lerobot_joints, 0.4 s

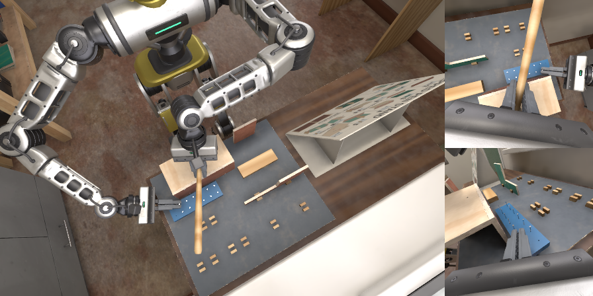R joints 49 65 -80 88 -22 37 -103, 471 -220 44, 37 83 -42, 91 -40 0, 2. L joints 94 4 -93 93 -109 77 65, 453 -102 181, 38 -18 -91, -45 -89 -1, 12. Torso joints 387. Base. Camera 638 -88 806, -33 11 -94, 47 88 -6
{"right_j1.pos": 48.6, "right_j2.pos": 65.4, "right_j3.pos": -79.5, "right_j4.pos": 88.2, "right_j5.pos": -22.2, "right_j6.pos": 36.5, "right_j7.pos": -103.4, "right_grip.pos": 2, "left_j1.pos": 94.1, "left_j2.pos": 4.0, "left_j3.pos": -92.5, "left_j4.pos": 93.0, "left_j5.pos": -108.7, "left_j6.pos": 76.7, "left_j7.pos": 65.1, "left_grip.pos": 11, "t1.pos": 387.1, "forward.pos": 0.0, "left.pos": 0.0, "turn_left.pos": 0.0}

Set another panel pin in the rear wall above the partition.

{"right_j1.pos": 49.2, "right_j2.pos": 65.9, "right_j3.pos": -79.6, "right_j4.pos": 88.9, "right_j5.pos": -22.6, "right_j6.pos": 36.7, "right_j7.pos": -102.7, "right_grip.pos": 4, "left_j1.pos": 94.2, "left_j2.pos": 4.1, "left_j3.pos": -92.5, "left_j4.pos": 93.1, "left_j5.pos": -108.7, "left_j6.pos": 76.7, "left_j7.pos": 65.1, "left_grip.pos": 0, "t1.pos": 387.2, "forward.pos": 0.0, "left.pos": 0.0, "turn_left.pos": 0.0}
